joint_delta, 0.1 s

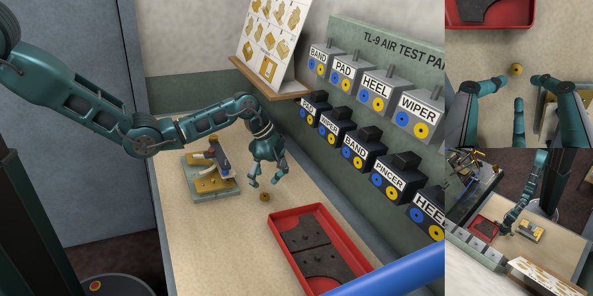R joints -23 37 69 -21 -72 -147, 603 183 89, -1 1 -100, -99 17 1, 47, tips 0 -32 153, 28 16 153, -28 16 153. Torso joints 749. Base. Camera 519 -482 655, -5 82 -57, 100 7 1

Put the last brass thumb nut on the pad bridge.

R512505468501533500501t500500500i500500499m500500500 B500500500
